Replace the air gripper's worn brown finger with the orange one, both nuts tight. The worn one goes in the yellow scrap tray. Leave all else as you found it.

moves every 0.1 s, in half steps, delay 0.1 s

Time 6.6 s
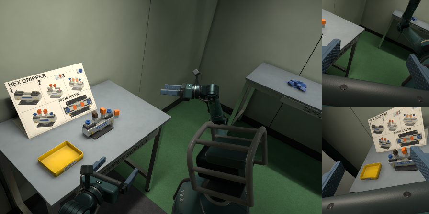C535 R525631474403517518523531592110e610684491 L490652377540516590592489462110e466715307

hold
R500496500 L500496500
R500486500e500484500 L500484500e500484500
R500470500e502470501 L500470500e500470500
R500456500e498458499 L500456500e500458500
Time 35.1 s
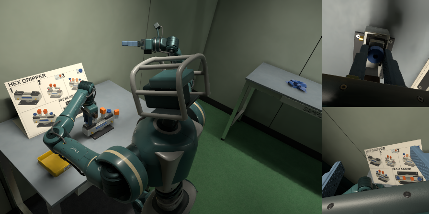C535 R476601517403517517521531593110e561654535 L437706484500600500418500557025e428666411

hold
hold
L500502500500500500500
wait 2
L498502499500528500510
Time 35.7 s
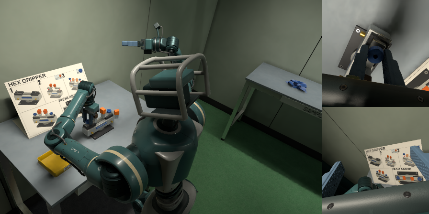C535 R476601517403517517521531593110e561654535 L437706484500600500407500538025e428667411

L498500499500560500506
L500500500500590500500
L502500501502610501500
L500500500502622501500
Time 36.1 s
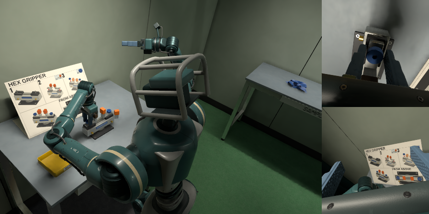C535 R476601517403517517521531593110e561654535 L437706484500600499428500570031e428666411

L500500500502624501500
L500498500502624501500
L500498500500624500500
L500500500499622502500
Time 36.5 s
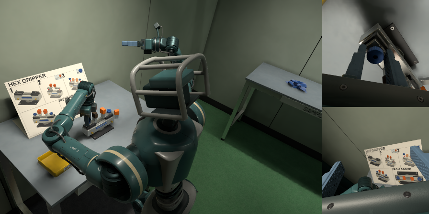C535 R476601517403517517521531593110e561654535 L437706484500600500509500600031e427663410

L502500501502624501500
L500500500502624501500
L500500500502622501500
L500500500502622501500
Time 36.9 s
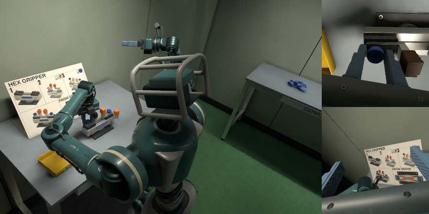C535 R476601517403517517521531593110e561654535 L437706484500600500583500555031e426661410

L500500500502624501500
L500500500501624502500
L500500500501624502500
L500498500500624500500
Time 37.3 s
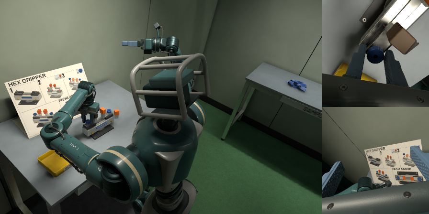C535 R476601517403517517521531593110e561654535 L437706484500600500595500470031e426659410

L500500500500624500500
L500500500502624501500
L500500500502624501500
L498500499502624501500
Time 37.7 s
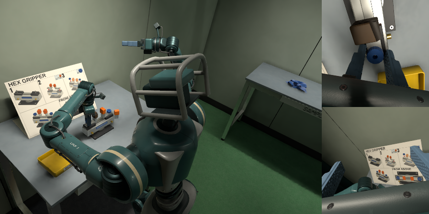C535 R476601517403517517521531593110e561654535 L437706484500600500536500407031e426658409

L499500502501624502500
L500500500499624502500
L502500501500614500500
L500500500500574500500
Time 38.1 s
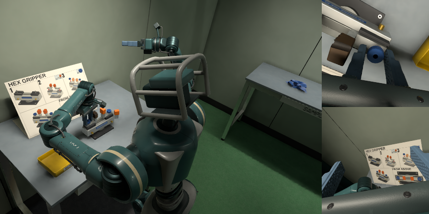C535 R476601517403517517521531593110e561654535 L437706484500600500449500414031e425656409

hold
hold
L500500500500500500500
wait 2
L500500500500472500485
